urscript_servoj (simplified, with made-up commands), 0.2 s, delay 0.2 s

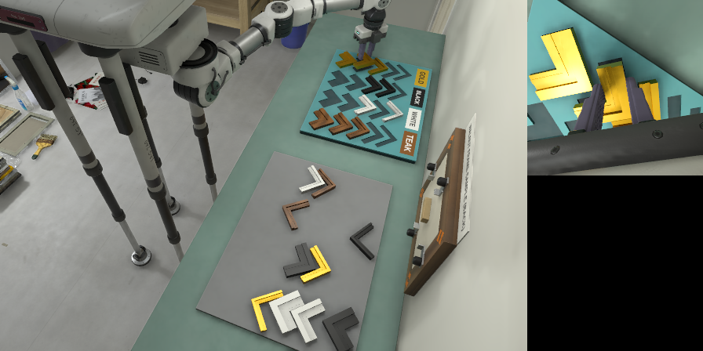R joints -77 96 96 41 81 91 -99, 627 579 45, 0 0 -100, 70 71 0, 28. Torso joints 601. Base. Camera 721 -730 896, -22 58 -79, 93 36 0
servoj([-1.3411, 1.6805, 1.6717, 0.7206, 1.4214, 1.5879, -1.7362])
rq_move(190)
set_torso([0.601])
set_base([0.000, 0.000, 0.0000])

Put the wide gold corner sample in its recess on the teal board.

servoj([-1.3410, 1.6683, 1.6744, 0.7196, 1.4230, 1.5781, -1.7382])
rq_move(214)
